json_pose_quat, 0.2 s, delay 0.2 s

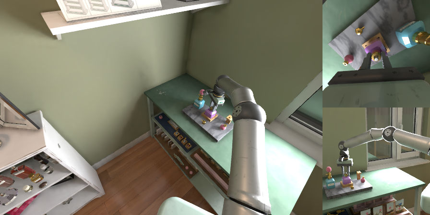R 746 109 115, 0 0 -100, 84 54 0, 29. Base. Camera 6 182 795, 64 27 -72, 39 -92 0
{"arm": {"position": [0.746, 0.109, 0.115], "rotation": [0.001, -0.477, -0.879, 0.000], "gripper": 0.029}, "base": [0.000, 0.000, 0.000]}

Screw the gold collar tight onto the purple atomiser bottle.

{"arm": {"position": [0.746, 0.110, 0.114], "rotation": [0.001, -0.798, -0.602, -0.001], "gripper": 0.023}}
